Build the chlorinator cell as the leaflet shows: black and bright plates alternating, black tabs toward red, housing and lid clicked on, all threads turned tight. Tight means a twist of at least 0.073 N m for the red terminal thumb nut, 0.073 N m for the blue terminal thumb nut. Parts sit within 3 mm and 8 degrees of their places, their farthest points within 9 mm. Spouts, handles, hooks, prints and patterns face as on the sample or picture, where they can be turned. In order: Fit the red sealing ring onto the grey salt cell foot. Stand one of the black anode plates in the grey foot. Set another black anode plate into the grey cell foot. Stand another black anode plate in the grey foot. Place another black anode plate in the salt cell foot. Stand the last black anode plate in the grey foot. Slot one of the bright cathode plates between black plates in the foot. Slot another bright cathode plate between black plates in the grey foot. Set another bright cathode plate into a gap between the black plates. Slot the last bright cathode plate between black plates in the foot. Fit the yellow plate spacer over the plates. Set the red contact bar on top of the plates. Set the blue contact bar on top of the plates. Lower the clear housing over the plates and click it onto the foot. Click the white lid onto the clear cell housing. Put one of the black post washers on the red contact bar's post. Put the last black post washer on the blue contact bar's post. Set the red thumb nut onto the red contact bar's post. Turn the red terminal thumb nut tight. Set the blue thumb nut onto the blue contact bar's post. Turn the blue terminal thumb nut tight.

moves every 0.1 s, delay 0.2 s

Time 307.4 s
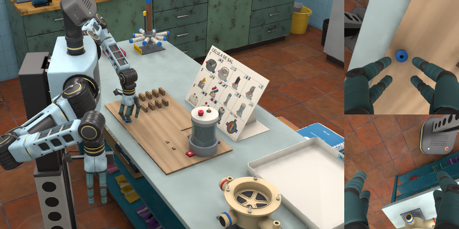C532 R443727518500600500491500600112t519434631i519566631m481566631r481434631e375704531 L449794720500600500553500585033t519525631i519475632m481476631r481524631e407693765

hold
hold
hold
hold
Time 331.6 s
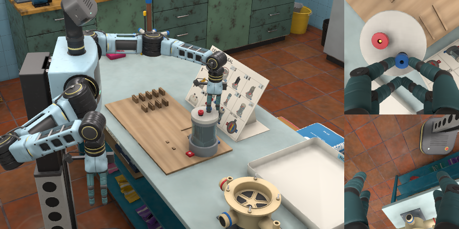C532 R443727517500600500491500600112t519434631i519566631m481566631r481434631e375704531 L544749670499600499525501597017t519517630i519483630m481495627r481505627e478693709

L492499495500561500500
L492499496500555500500
L492499497500550500500
L493499498500536500500
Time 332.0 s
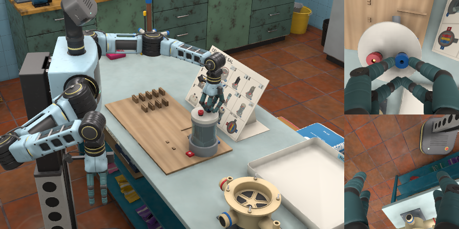C532 R443727517500600500491500600112t519434631i519566631m481566631r481434631e375704531 L542749667499600500583501555017t519517630i519483630m481495627r481505627e478692709

L495499500500521500500
hold
hold
hold
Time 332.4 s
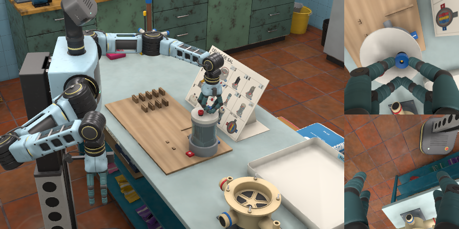C532 R443727517500600500491500600112t519434631i519566631m481566631r481434631e375704531 L540749666499600500598500520017t519517630i519483630m481495627r481505627e477692710

hold
Lt500487495i500522490m500512493r500487493
Lt500495499i500508498m500504498r500496498
Lt500501500i500499500m500499500r500501500
Lt500503500i500497500m500497500r500503500
Lt500505499i500495499m500495500r500505500
Lt500506500i500495500m500489502r500511502
Li500497500m500488503r500512503
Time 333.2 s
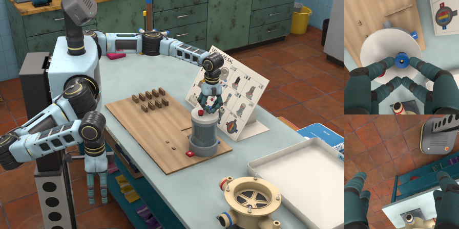C532 R443727517500600500491500600112t519434631i519566631m481566631r481434631e375704531 L540749667499600500598501519022t519519630i519481631m481493627r481507627e477692710

Lt500501501m500489503r500511503
L499500501500497500500m500493502r500507502
L501500501500485500500m500495501r500504501
L504499503500468500500r500503501
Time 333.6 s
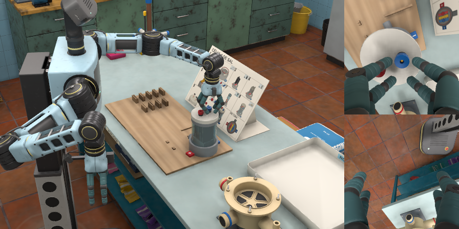C532 R443727517500600500491500600112t519434631i519566631m481566631r481434631e375704531 L540749667499600500598501519031t519524631i519477631m481482630r481518630e477692710

L506499504500451500500
L507499507500438500500
L507499509500430499500
L506499511500427499500
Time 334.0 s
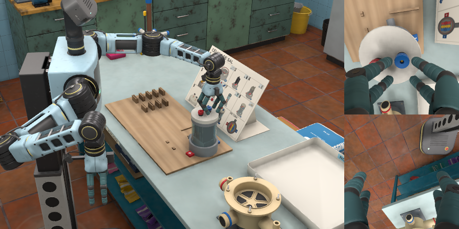C532 R443727517500600500491500600112t519434631i519566631m481566631r481434631e375704531 L541749667499600500590501545030t519523631i519477631m481477631r481523631e478692709

L504499512500425499500
L502499513500426500500
L499499512500432500500
L498499511500439500500
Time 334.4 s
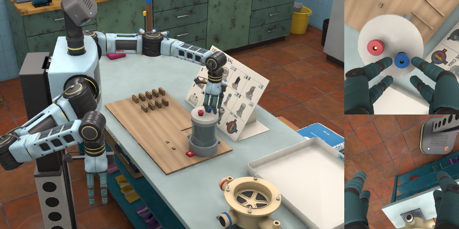C532 R443727517500600500491500600112t519434631i519566631m481566631r481434631e375704531 L544749670500600500533500594030t519523631i519477631m481477631r481523631e478692708

L496499509500445500500
L495499508500450500500
L496500506500464500500
L497500504
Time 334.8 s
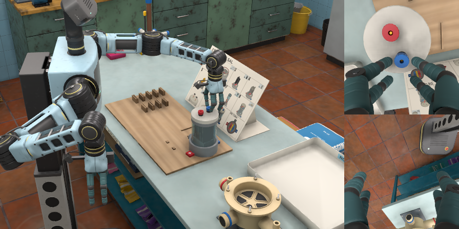C532 R443727517500600500491500600112t519434631i519566631m481566631r481434631e375704531 L544749673500600500464500593030t519523631i519477631m481477631r481523631e477693711

hold
hold
hold
hold
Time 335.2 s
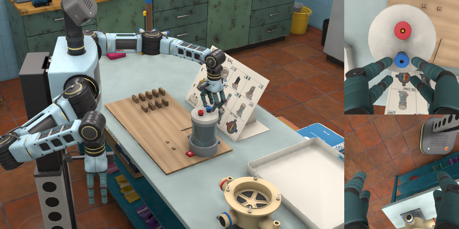C532 R443727517500600500491500600112t519434631i519566631m481566631r481434631e375704531 L543749674500600500438500578030t519523631i519477631m481477631r481523631e477693713

Lt499494500i500505500m500505500r500495500
Lt499490500i500510500m500510500
L498500501t500495500i500506500r500495500
Lt501500500i500499500m500504500r500495500
Lt500501500m500503501r500495500
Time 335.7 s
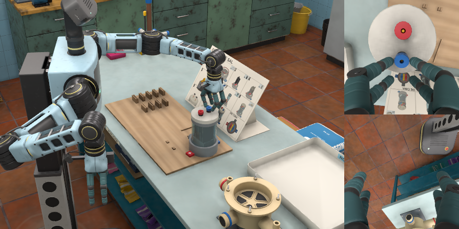C532 R443727517500600500491500600112t519434631i519566631m481566631r481434631e375704531 L543749674500600500437500578022t518519631i519481631m481481631r481520631e477693713

Lt500498499i500503499m500501500r500499499
Lt500490497i500514496m500511496r500490496
Lt500484493i500524490m500520489r500480490
Lt500480491i500530486m500525486r500475487
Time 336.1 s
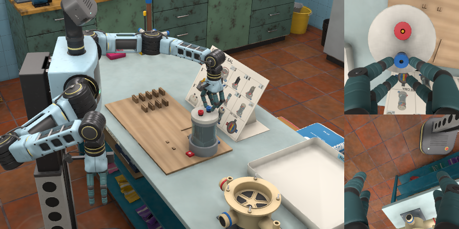C532 R443727517500600500491500600112t519434631i519566631m481566631r481434631e375704531 L543749674500600500437500578022t519519631i519480631m481486631r481515631e477693713

Lm500518490r500482490
Lt500482492i500530485
hold
L499499501500502500500
L500499499500515500500
L501499496500531500500
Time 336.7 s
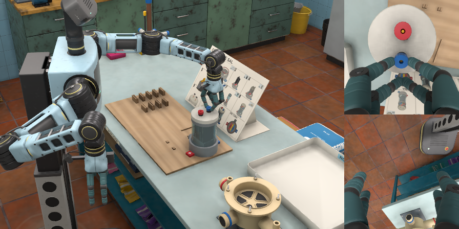C532 R443727517500600500491500600112t519434631i519566631m481566631r481434631e375704531 L543749674500600500437500578017t519516630i519482631m481496627r481507627e477693713

L502499493499549500500
L501499491499562500500
L500499489499570500500
L498499489500573500500
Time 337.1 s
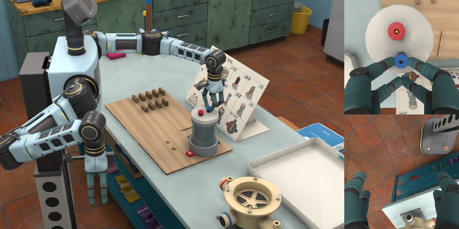C532 R443727517500600500491500600112t519434631i519566631m481566631r481434631e375704531 L544749673500600500460500592017t519516630i519482631m481496627r481507627e477693711

L496499489500575499500
L493499490500574499500
L492499492500568500500
L491499495500561500500
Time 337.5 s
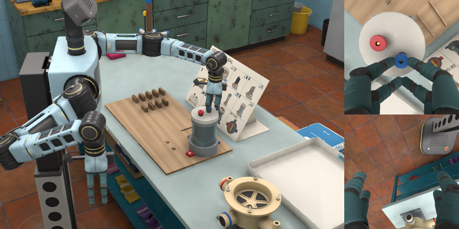C532 R443727517500600500491500600112t519434631i519566631m481566631r481434631e375704531 L544749670499600500535501594017t519516630i519482631m481496627r481507627e478692708

L491499496500555500500
L491499498500550500500
L493499499500536500500
L496499500500521500500
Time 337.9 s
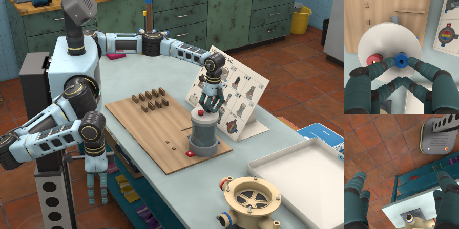C532 R443727517500600500491500600112t519434631i519566631m481566631r481434631e375704531 L542749667499600500587500549017t519516630i519482631m481496627r481507627e477692709

hold
hold
hold
hold
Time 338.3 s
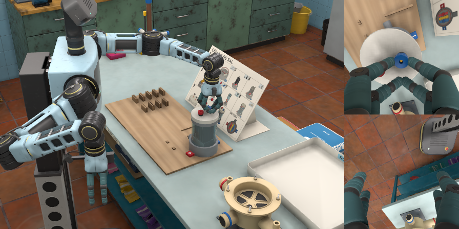C532 R443727517500600500491500600112t519434631i519566631m481566631r481434631e375704531 L540749667500600500598500520017t519516630i519482631m481496627r481507627e477692710

Lt500486495i500523490m500512493r500487494
Lt500495498i500508497m500504498r500496498
Lt500501500i500499500m500499500r500501500
Lt500503500i500497500m500497500r500503500
Lt500505500i500495500m500495500r500505500
Lt500507500i500494500m500487502r500510502
Li500497500m500486503r500511503
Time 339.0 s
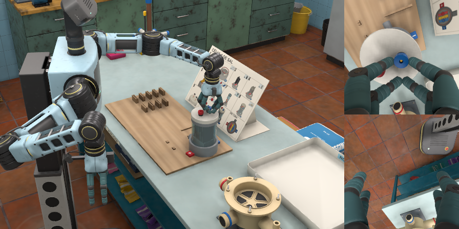C532 R443727517500600500491500600112t519434631i519566631m481566631r481434631e375704531 L540749667500600500598500519023t519519630i519480631m481494627r481509628e477692710

Lt500501501m500488503r500510503
L499500501500498500500i500501500
L501500502500485500500t500499500m500496501r500504501
L503499503500468500500
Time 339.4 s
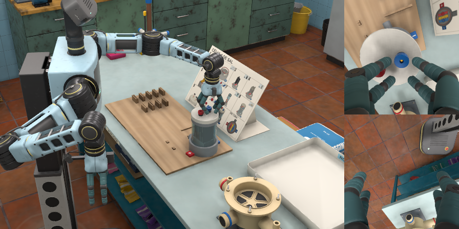C532 R443727517500600500491500600112t519434631i519566631m481566631r481434631e375704531 L540749667500600501598500519032t519524631i519476631m481480630r481520630e477692710

L506499504500450500500
L507499506500438500500m500499500r500501500
L507499508500430500500
L505499511500427499500
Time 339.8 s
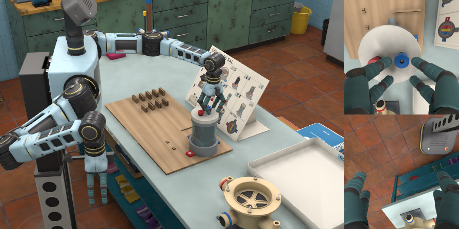C532 R443727517500600500491500600112t519434631i519566631m481566631r481434631e375704531 L542749667499600500585501552030t519523631i519477631m481478631r481522631e477692709

L503499512500426499500
L501499513500427499500
L500499512500432500500
L498499511500439500500
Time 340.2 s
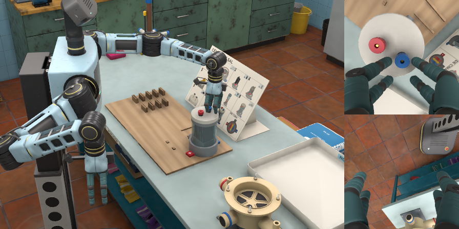C532 R443727517500600500491500600112t519434631i519566631m481566631r481434631e375704531 L544749670500600500533500594030t519523631i519477631m481477631r481523631e478692709

L496500509500444500500
L495500508500450500500
L496500506500464500500
L497499504
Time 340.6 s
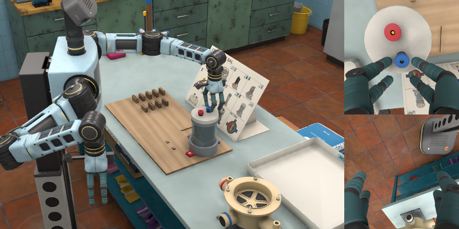C532 R443727517500600500491500600112t519434631i519566631m481566631r481434631e375704531 L544749673500600500458500591030t519523631i519477631m481477631r481523631e477693711

hold
hold
hold
hold
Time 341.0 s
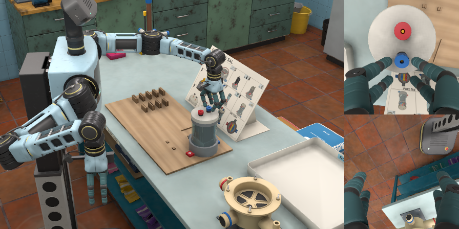C532 R443727517500600500491500600112t519434631i519566631m481566631r481434631e375704531 L543749674500600500438500578030t519523631i519477631m481477631r481523631e477693713

L499500502t500495500i500506500m500505500r500494500
L499501502t500498500i500503500m500502500r500498500
Lt500493498i500512497m500511497r500488497
Lt500496500i500505500m500504500r500495500
Lt500499501i500501501m500503501
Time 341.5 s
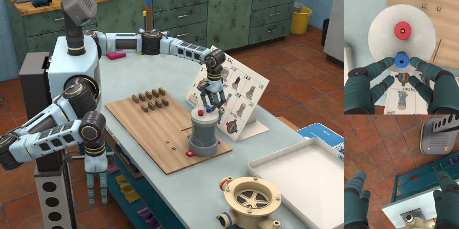C532 R443727517500600500491500600112t519434631i519566631m481566631r481434631e375704531 L543749674500600500437500578024t519520631i519480631m481480631r481520631e477693713

L498500500499502500500t500502501i500498501m500501502r500498502
L500500499499515500500t500499500i500503499m500500501r500499500
L501500497500531500500t500491497i500515495m500511496r500489496
L502499494500549499500t500483494i500526489m500522489r500478489
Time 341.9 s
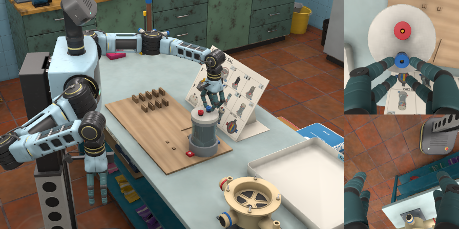C532 R443727517500600500491500600112t519434631i519566631m481566631r481434631e375704531 L543749674500600500438500579023t519520631i519481632m481484631r481514631e477693713

L501499491500562499500t500480492i500530485m500526486r500475486
L500499489500570500500m500518489r500482489
L498499489500573500500t500480492m500518490r500483490
L496499489500575500500i500529485
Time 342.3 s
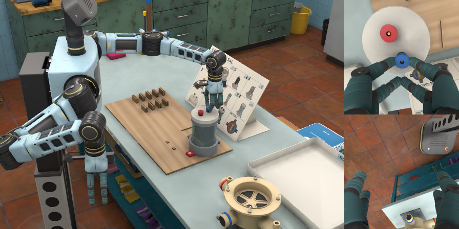C532 R443727517500600500491500600112t519434631i519566631m481566631r481434631e375704531 L544750672500600500485500599017t519518631i519484631m481494627r481505627e477693711

L493499490500574500500
L492499492500568500500
L492499495500561500500
L491499496500555500500
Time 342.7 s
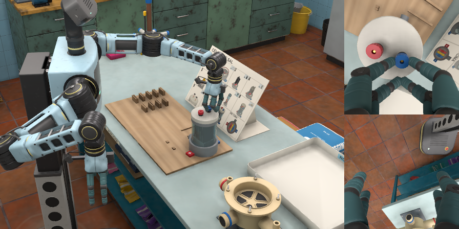C532 R443727517500600500491500600112t519434631i519566631m481566631r481434631e375704531 L543750668499600500561500579017t519517631i519484631m481494627r481505627e478692708

L492499498499550500500
L493499499500536500500
L496499500500521500500
hold
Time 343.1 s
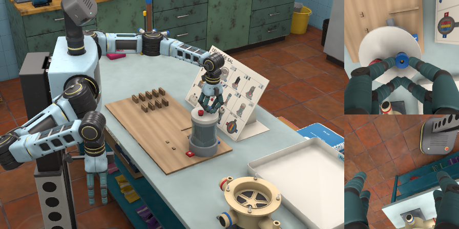C532 R443727517500600500491500600112t519434631i519566631m481566631r481434631e375704531 L541750667499600500595500531017t519517631i519484631m481494627r481505627e477692710

hold
hold
hold
Lt499486494i500523490m500513493r500487493
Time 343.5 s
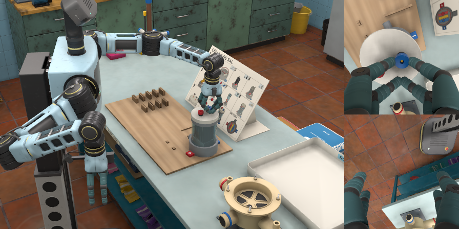C532 R443727517500600500491500600112t519434631i519566631m481566631r481434631e375704531 L540750667499600500598501519017t519517631i519484631m481494627r481505627e477692710

Lt500495498i500508497m500505498r500495498
Lt500501500i500499500m500499500r500501500
Lt500503500i500497500m500497500r500503500
Lt500505500i500495500m500495500r500505500
Lt500507500i500494500m500489502r500512502
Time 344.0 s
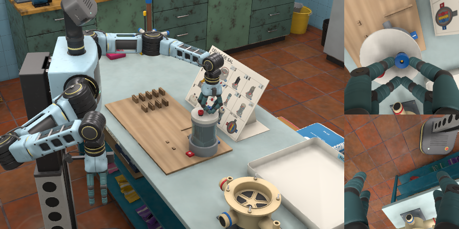C532 R443727517500600500491500600112t519434631i519566631m481566631r481434631e375704531 L540750667499600500598501519021t519519631i519482631m481492628r481506628e477692710

L498500501t500504501i500496500m500488503r500513503
Lt500500501m500490503r500512503
L499500501500498500500t500499500m500493502
L501499502500485500500
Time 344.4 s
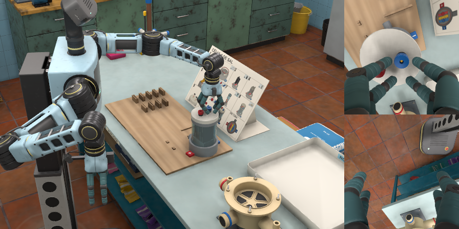C532 R443727517500600500491500600112t519434631i519566631m481566631r481434631e375704531 L540750667499600500598500519032t519525631i519477631m481482630r481517630e477692710

L504499503500468500500r500502500
L506499504500450500500r500502500
L507499506500438500500m500499500
L506499508500430499500
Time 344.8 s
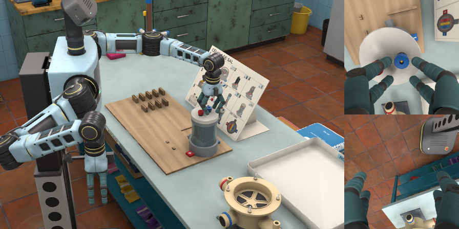C532 R443727517500600500491500600112t519434631i519566631m481566631r481434631e375704531 L541750667499600500593501538031t519524631i519476631m481478631r481522631e477692709

L505499511500427499500
L503499512500426499500
L501499513500426500500
L500499512500432500500
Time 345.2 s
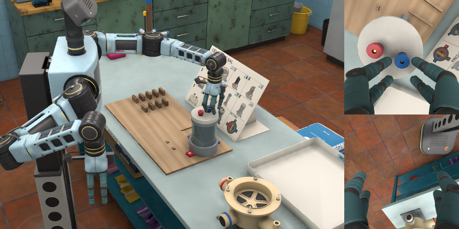C532 R443727517500600500491500600112t519434631i519566631m481566631r481434631e375704531 L543749669500600500543500590031t519524631i519476631m481477631r481523631e478692708

L498499510500439500500
L496499509500445500500
L495499508500450500500
L496499506500464500500
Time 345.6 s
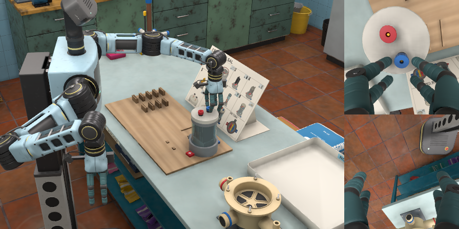C532 R443727517500600500491500600112t519434631i519566631m481566631r481434631e375704531 L544749673500600500472500596031t519524631i519476631m481477631r481523631e477693710

L497500504500479500500
hold
hold
hold
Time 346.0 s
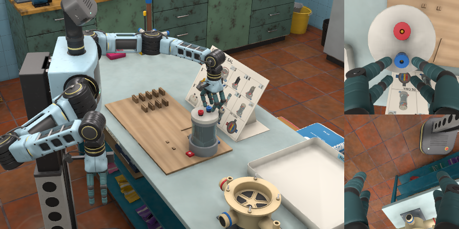C532 R443727517500600500491500600112t519434631i519566631m481566631r481434631e375704531 L543749674500600500438500579031t519524631i519476631m481477631r481523631e477693713

hold
Lt500494500i500506500m500506500r500495500
L499500502t500489500r500490500
Lt500495500i500506500
Lt500498500i500506500m500506500r500495500
